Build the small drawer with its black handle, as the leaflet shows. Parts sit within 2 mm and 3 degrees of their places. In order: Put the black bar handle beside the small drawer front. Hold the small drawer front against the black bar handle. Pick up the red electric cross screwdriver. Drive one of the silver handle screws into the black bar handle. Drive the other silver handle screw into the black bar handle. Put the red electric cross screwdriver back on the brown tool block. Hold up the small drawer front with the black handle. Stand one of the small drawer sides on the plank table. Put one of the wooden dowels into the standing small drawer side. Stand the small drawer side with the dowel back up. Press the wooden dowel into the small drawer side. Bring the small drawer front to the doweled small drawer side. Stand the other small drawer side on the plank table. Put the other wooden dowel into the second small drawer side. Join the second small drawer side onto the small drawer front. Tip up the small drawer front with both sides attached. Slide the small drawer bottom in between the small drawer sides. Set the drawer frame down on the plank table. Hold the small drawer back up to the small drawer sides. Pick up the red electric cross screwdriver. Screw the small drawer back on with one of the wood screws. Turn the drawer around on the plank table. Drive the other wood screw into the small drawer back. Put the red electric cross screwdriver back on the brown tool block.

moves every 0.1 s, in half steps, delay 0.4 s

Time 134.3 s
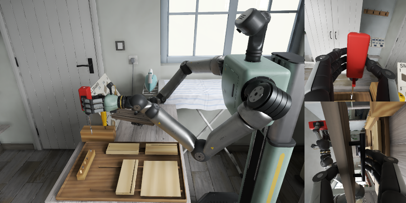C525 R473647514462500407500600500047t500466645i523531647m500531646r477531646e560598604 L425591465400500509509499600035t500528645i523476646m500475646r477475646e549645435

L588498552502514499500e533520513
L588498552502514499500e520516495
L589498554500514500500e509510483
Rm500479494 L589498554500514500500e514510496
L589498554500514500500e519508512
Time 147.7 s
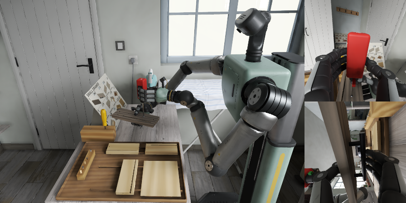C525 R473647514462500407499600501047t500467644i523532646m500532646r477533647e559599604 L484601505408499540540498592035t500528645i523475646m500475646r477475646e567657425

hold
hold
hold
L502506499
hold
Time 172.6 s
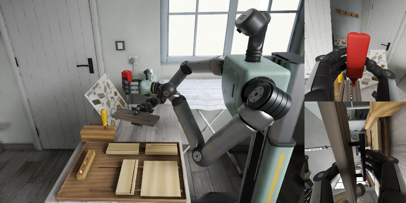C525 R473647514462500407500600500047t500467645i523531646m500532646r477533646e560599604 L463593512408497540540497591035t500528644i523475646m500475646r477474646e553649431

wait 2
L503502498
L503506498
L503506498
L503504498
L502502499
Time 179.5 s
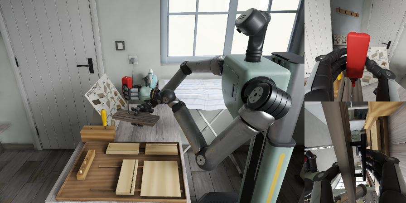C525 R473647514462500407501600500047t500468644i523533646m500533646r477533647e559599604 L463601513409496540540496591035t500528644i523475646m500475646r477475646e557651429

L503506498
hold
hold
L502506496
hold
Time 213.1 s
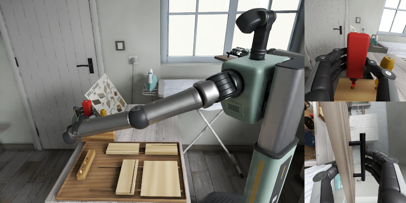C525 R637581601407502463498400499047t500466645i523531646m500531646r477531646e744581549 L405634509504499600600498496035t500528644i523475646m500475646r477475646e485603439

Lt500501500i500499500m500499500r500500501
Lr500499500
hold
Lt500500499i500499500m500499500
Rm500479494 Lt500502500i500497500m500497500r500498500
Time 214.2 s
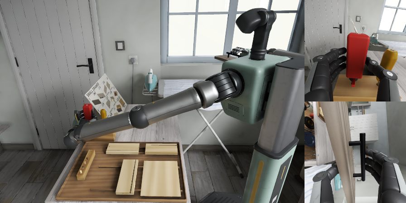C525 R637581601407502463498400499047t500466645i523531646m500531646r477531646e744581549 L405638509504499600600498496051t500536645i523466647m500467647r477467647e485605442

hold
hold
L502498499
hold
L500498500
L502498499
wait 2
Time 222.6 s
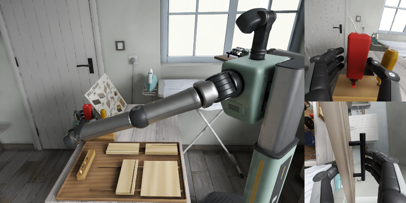C525 R637581601407502463498400499047t500466645i523531646m500531646r477531647e744581549 L405638508504499600600498496057t500539645i523464647m500463647r477464647e485605442

L524470427t500502500i500498500m500498500r500498500
L538458428t500505500i500495500m500495500r500494500
L551452434501500502500t500508500i500491500m500492500r500491500
L552456450498502508500t500511500i500489500m500489500r500489500
L548466467496504516500t500512500i500489500m500488500r500489500
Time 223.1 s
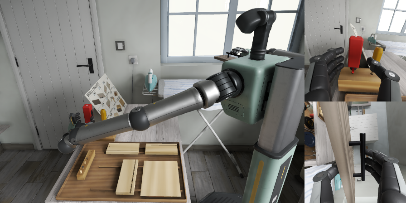C525 R637581601407502463498400499047t500466645i523531646m500531646r477531647e744581549 L406633491504499600600498496058t500539645i523463647m500463647r477463647e486601429

L538480489495504526500t500512500i500489500m500488500r500489500
L531492505494506532500t500510500i500491500m500491500r500491500
L528498511493506535500e510510485
L528498511492506537500e516518481
L527498510491504536500e519526477
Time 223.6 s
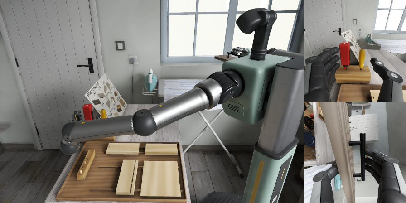C525 R637581601407502463498400499047t500466645i523531646m500531646r477531647e744581549 L418623479504502600599511496086t500552645i523449647m500448647r477449647e491596414

R503498498 L526494508493504535500e524528474
L526496508493504535500e528528469
L524494509494504536500e528522469
L524494509494506536500e528510469
L524496509493506535500e524502469
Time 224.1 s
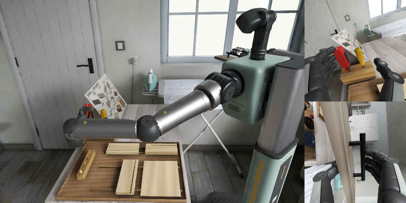C525 R637581601407502463498400499047t500466645i523531646m500531646r477531647e744581549 L425623483506512599590543490097t500558645i523443647m500443647r477443647e495601409

L524498509492508533500
L524496509493510535500
L524498509493510535500
Ri500480495 L526498508492510533500
L526496508492510533500
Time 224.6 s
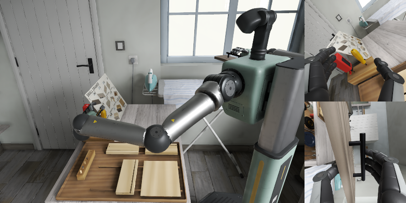C525 R637581601407502463498400499047t500466645i523531646m500531646r477531647e744581549 L431623485506521598570569481097t500558645i523443647m500443647r477443647e502604401

L525496511493512535500
L525498511493512535500
L524498509493510535500
L524498509494510532500
L524496509494512532500
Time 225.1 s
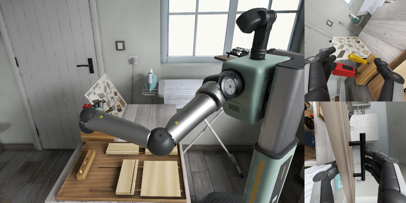C525 R637581601407502463498400499047t500466645i523531646m500531646r477531647e744581549 L437623488507531595541586470097t500558645i523443647m500443647r477443647e505605398

L524496509492516533500
L524498509491516531500
L524498509492516530500
L524500509492516530500
L524500509492518533500
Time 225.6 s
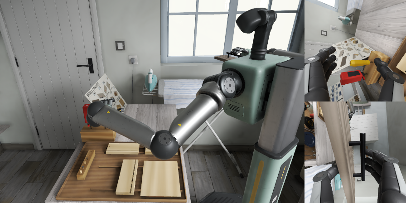C525 R637581601407502463498400499047t500466645i523531646m500531646r477531647e744581549 L444623491506539592508591460097t500558645i523443647m500443647r477443647e507606395

L524498509494518532500
L524498509492516530500
L525498511492516530500
L524498509492518530500
L524498509492518530500
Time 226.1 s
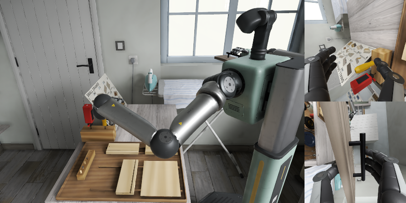C525 R637581601407502463498400499047t500466645i523531646m500531646r477531647e744581549 L450623494507548587474585455097t500558645i523443647m500443647r477443647e508604394

L524498509491520528500
L524500509491522528500
L524500509491522528500
L524500509493522527500
L524500509493522527500
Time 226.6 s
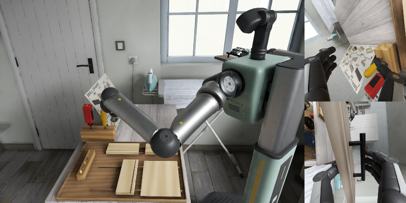C525 R637581601407502463498400499047t500466645i523531646m500531646r477531647e744581549 L456623497506557582443569456097t500558645i523443647m500443647r477443647e508602393

L523500507492520526500
L514498503495514515500
L504498500
Rm500479495
hold
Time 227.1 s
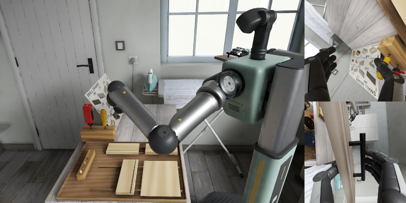C525 R637581601407502463498400499047t500466645i523531646m500531646r477531647e744581549 L462624500506565576419548466097t500558645i523443647m500443647r477443647e506599393

hold
L502498499
L502498499501500502500
R501498497 L511500503497508511500
L520500507495518522500e495482499
L524500509493522527500
L525500511491524528500
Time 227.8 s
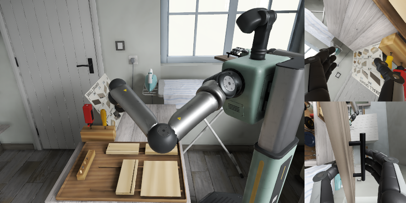C525 R637581601407502463498400499047t500466645i523531646m500531646r477531647e744581549 L463624500507565575418546467097t500558645i523443647m500443647r477443647e506599394

L524500509492524526500
L524502509491526524500
L524502509491528524500
L524502509492528521500
L523500507492526521500
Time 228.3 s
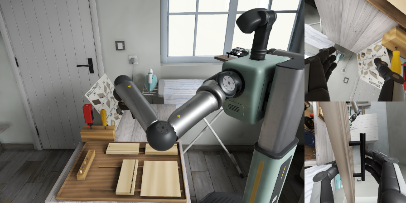C525 R637581601407502463498400499047t500466645i523531646m500531646r477531647e744581549 L468625503505571570405525481097t500558645i523443647m500443647r477443647e504595394

L523500507493526523500
L522500510493528523500
L522502510492528521500
L524502509492528521500
L524502509492528521500
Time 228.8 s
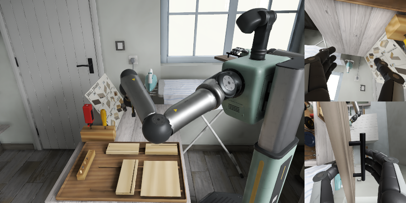C525 R637581601407502463498400499047t500466645i523531646m500531646r477531647e744581549 L475626506505578563400502505097t500558645i523443647m500443647r477443647e501589397

L524502509492528521500
L524502509492530519500
L524502509492530519500
L524504509492530519500
L524504509491532517500
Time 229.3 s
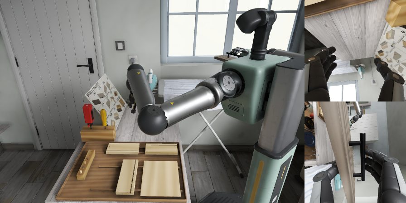C525 R637581601407502463498400499047t500466645i523531646m500531646r477531647e744581549 L481627509504584555407483532097t500558645i523443647m500443647r477443647e497582401

L521502508491532517500
L524502509491530517500
L524504509491530517500
L524504509491532517500
L524504509490532515500
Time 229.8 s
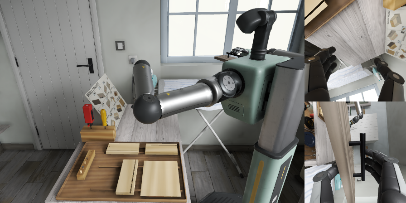C525 R637581601407502463498400499047t500466645i523531646m500531646r477531647e744581549 L487628512504588547425472559097t500558645i523443647m500443647r477443647e493574407

L523502507492532514500
L523502507492532514500e489474532
L521504508493532511500
L522506510492534510500
L522504510492534510500
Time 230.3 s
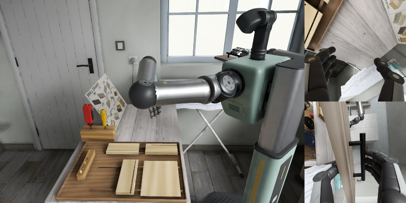C525 R637581601407502463498400499047t500466645i523531646m500531646r477531647e744581549 L494630515502593538451468581097t500558645i523443647m500443647r477443647e490564415

L523504507492534510500
L523504507490534511500
L524504509490534511500
L524504509492534510500
L524504509492534510500e501464544
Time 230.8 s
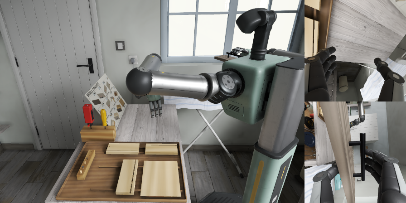C525 R637581601407502463498400499047t500466645i523531646m500531646r477531647e744581549 L500631518502596530483471594097t500558645i523443647m500443647r477443647e487556425

L521504508492534510500e503462545
L521504508492534507500e505468544
L521504508491534505500
L521506508491534505500
L522506510492534502500
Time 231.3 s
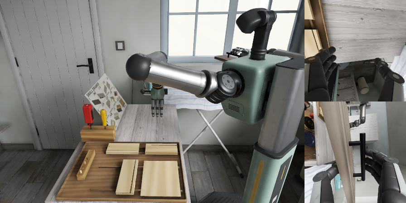C525 R637581601407502463498400499047t500466645i523531646m500531646r477531647e744581549 L506633520501598521514479597097t500558645i523443647m500443647r477443647e487548435

L523504507492534502500
L521504508490534503500
L521504508490534503500
L521506508492536502500e510488548
L521506508492534502500e509492546
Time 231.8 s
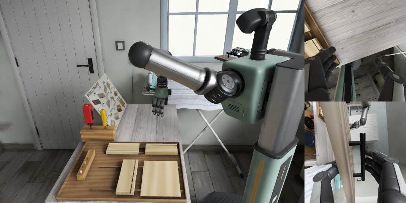C525 R637581601407502463498400499047t500466645i523531646m500531646r477531647e744581549 L513635524501599511549490587097t500558645i523443647m500443647r477443647e489539450

L517504506493528504500e509492541
L514502503495520503500
L507500500498512501500
hold
hold
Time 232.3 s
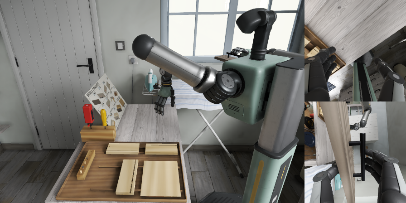C525 R637581601407502463498400499047t500466645i523531646m500531646r477531647e744581549 L519636527500600502575499567097t500558645i523443647m500443647r477443647e492535463

L500500496
hold
hold
hold
L497500495
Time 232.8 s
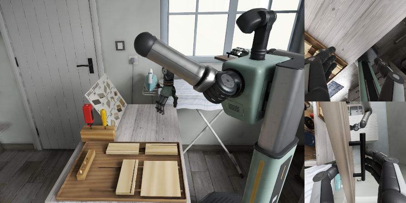C525 R637581601407502463498400499047t500466645i523531646m500531646r477531647e744581549 L520637527499600501579501561097t500558645i523443647m500443647r477443647e492535464

hold
hold
hold
hold
R501492497 L501494497
R500476496e499482503 L501480497e502482503
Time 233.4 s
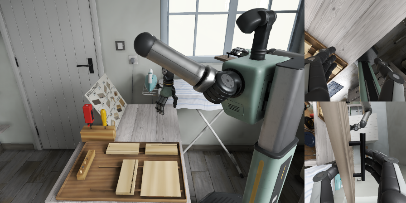C525 R637581601407502463498400499047t500466645i523531646m500531646r477531647e744581549 L520637527499600501579500561097t500558645i523443647m500443647r477443647e492535464

R500460496e499466503 L501464497e501464502
R500452496e499460503 L498454497e501458502
R500454496e499460503 L498454497e501458502
R498460497e499458503 L499460498e500460504
R499474498e499464503 L501476497e498472508
hold
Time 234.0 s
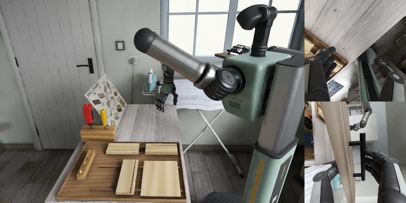C525 R637574601407502463498400499047t500466645i523531646m500531646r477531647e744575549 L520630527499600501579501561097t500558645i523443647m500443647r477443647e493528464

hold
R500496496
hold
hold
hold
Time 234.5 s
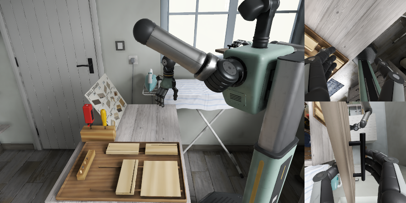C525 R637569601407502463498400499047t500466645i523531646m500531646r477531647e744568549 L520625527499600501579501561097t500558645i523443647m500443647r477443647e492522464

hold
B500499501
B501499503
B501498505
B501498507
B502497508
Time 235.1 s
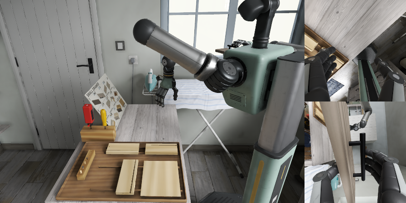C525 R637568601407502463498400499047t500466645i523531646m500531646r477531647e744568549 L520624527499600501579500561097t500558645i523443647m500443647r477443647e492522464

B502497509
B502496511
B503496512
B503495513
B503495514
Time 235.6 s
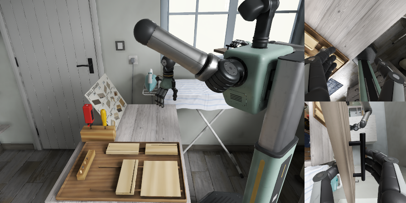C525 R634568603408502460498400499047t500466645i523531646m500531646r477531647e743568554 L519624526499600501578501563097t500558645i523443647m500443647r477443647e493522462

B503495515
B503495516
B503494517
B504494517
B504494517
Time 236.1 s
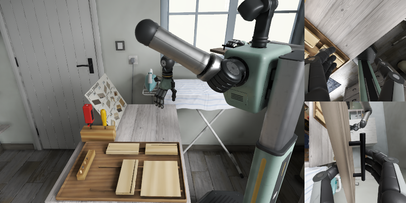C525 R629568606410502456499400499047t500466645i523531646m500531646r477531647e739568563 L518624523499600501574501567097t500558645i523443647m500443647r477443647e495522458

B503494517
B503494517
B504494517
B504494517
B503494517
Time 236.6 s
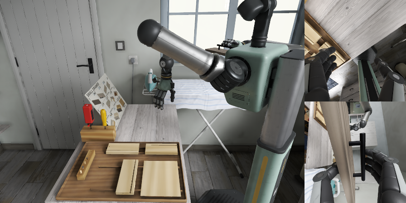C525 R621568610413502450499400499047t500466645i523531646m500531646r477531647e735568573 L516624519499600501570501572097t500558645i523443647m500443647r477443647e498522453

B503494516
B503495515
B503495514
B503495513
B503496512
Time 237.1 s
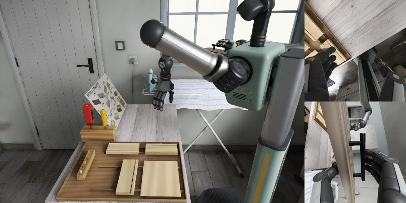C525 R614568612417502444499400499047t500466645i523531646m500531646r477531647e730568584 L515624516499600500565500576097t500558645i523443647m500443647r477443647e501522448

B502496511
B502497510
B502497509
B502498507
B501498505
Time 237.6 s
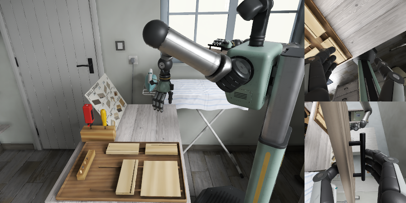C525 R609568614419502441499400499047t500466645i523531646m500531646r477531647e726568590 L514624513499600500561501579097t500558645i523443647m500443647r477443647e503522446

B501499504
hold
hold
B500499501
B500498503
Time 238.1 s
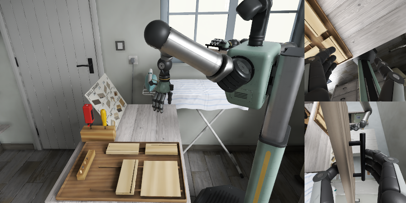C525 R605568615421502438499400499047t500466645i523531646m500531646r477531647e722568595 L513624512499600500559501581097t500558645i523443647m500443647r477443647e504522443

B501498504
B501498506
B501498507
B502497509
B503496510
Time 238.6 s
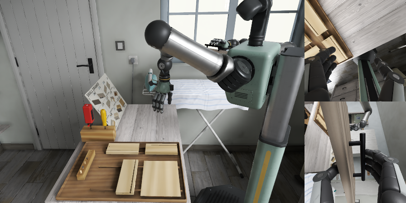C525 R604568616422502438499400499047t500466645i523531646m500531646r477531647e722568597 L513624511499600500558501581097t500558645i523443647m500443647r477443647e505522443

B502496512
B502496513
B503495514
B503495514
B503495515
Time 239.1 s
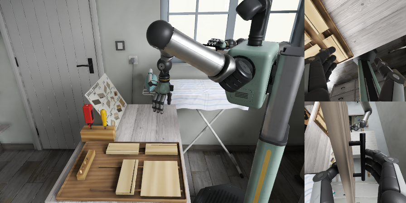C525 R600568617424502435499400499047t500466645i523531646m500531646r477531647e718568602 L513624509499600500555501583097t500558645i523443647m500443647r477443647e507522441

B504494516
B504494517
B503494517
B503494517
B504494518
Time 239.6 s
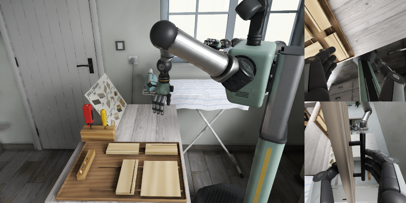C525 R593568618428502431499400499047t500466645i523531646m500531646r477531647e712568610 L512624506499600500551500586097t500558645i523443647m500443647r477443647e510522437

B504494518
B504494517
B503494516
B503494516
B503495515
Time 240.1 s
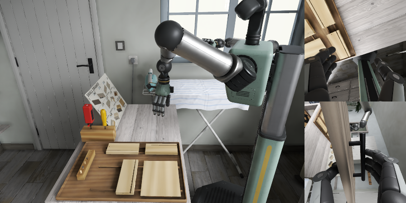C525 R585568619433502426499400498047t500466645i523531646m500531646r477531647e704568619 L512624501498600500545501590097t500558645i523443647m500443647r477443647e514522433

B503495514
B503495513
B503496513
B502496511
B502497510
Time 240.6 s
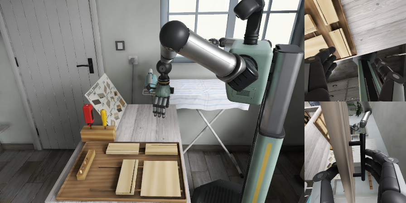C525 R577568620437502422499400498047t500466645i523531646m500531646r477531647e696568627 L512624498499600500539501592097t500558645i523443647m500443647r477443647e518522430

B502497509
B501498507
B501498505
B501499503
B501499502
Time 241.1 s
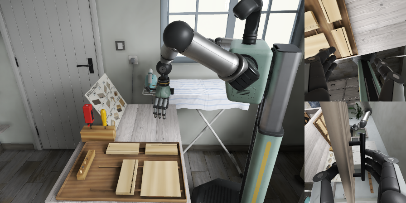C525 R572568620441502420499400498047t500466645i523531646m500531646r477531647e690568632 L511624495499600500535501594097t500558645i523443647m500443647r477443647e521522427

Rt500537484
B500499502
B500499503
Rt500537485 B501499504
B501498506
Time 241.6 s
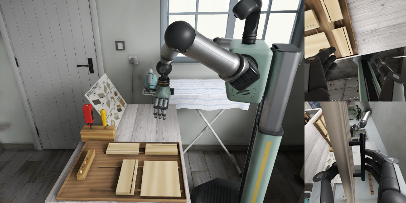C525 R570568620442502419499400498047t500466645i523531646m500531646r477531647e689568634 L511624495499600500534501594097t500558645i523443647m500443647r477443647e522522427

B501497508
B502497509
B503496510
B503496511
B502496513
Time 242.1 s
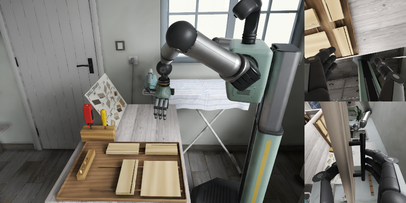C525 R568568620443502418499400498047t500466644i523531646m500531646r477531647e686568636 L511624493499600500532500595097t500558645i523443647m500443647r477443647e523522426

B502495514
B503494515
B504495515
B504495516
B503494517
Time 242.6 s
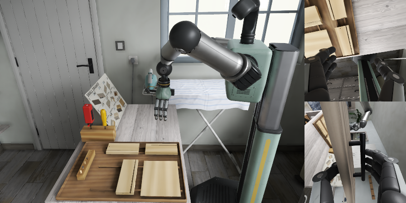C525 R562568620447502415499400498047t500466644i523531646m500531646r477531647e680568641 L512624491499600500528500596097t500558645i523443647m500443647r477443647e527522424

B503494517
B504494517
B504494517
B503494517
B503494517
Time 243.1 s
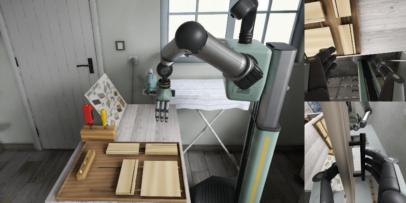C525 R555568619452502412499400498047t500466644i523531646m500531646r477531647e670568648 L512624487499600500522501598097t500558645i523443647m500443647r477443647e531522421

B504494517
B504494516
B503495515
Rm500479494 B503495514
L502498496 B503495514
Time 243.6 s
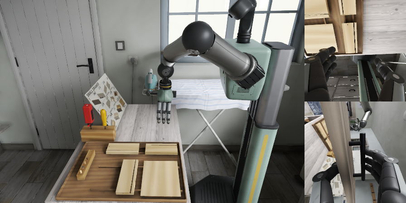C525 R547568618458502409499400498047t500466644i523531646m500531646r477531647e660568654 L513624483499600500515501599097t500558645i523443647m500443647r477443647e536522419

B502496513
B502496511
B502496509
B502497508
B501498507
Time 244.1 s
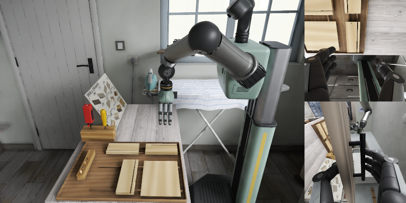C525 R540568616463502407500400498047t500466644i523531646m500531646r477531647e651568658 L513624480499600500510501599097t500558645i523443647m500443647r477443647e540522417

B501498506
B501499504
hold
B501499502
B502497509
